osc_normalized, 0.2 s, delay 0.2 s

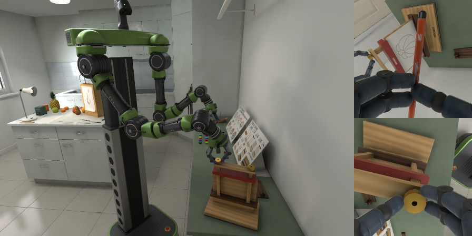R 650 58 1128, -7 20 -98, -78 -62 -7, 21, tips 0 -20 144, 12 17 146, -12 20 146. L 468 301 1193, 58 -43 -69, 10 88 -47, 0, tips 0 7 128, 12 -7 130, -12 -7 130. Base. Camera 1092 -660 1618, -67 67 -32, 72 70 -3

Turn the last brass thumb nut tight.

[-0.002, 0.001, -0.003, 0.040, -0.127, 0.594, 0.60, 0.000, 0.000, 0.000, 0.000, 0.000, 0.000, 0.000, 0.000, 0.000, -0.002, -0.001, 0.001, 0.000, 0.000, 0.000, 1.00, 0.000, 0.000, 0.000, 0.000, 0.000, 0.000, 0.000, 0.000, 0.000, 0.000, 0.000, 0.000]
